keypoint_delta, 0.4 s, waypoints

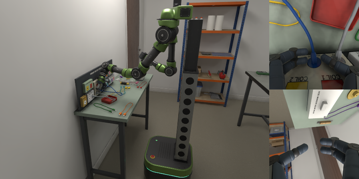R 129 511 2036, -12 61 78, -99 -17 -3, 27, tips 0 -22 129, 12 21 131, -12 21 130. L -317 624 1508, -12 99 3, -41 -3 -91, 28, tips 0 24 129, 12 -22 131, -12 -22 131. Base. Camera 1544, 0 37 93, 100 0 0

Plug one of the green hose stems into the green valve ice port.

R466519451433502491463462505t500499500i500500500m500501500 L550460432509500497491500495t500499500i500501500m500500500 B500501500
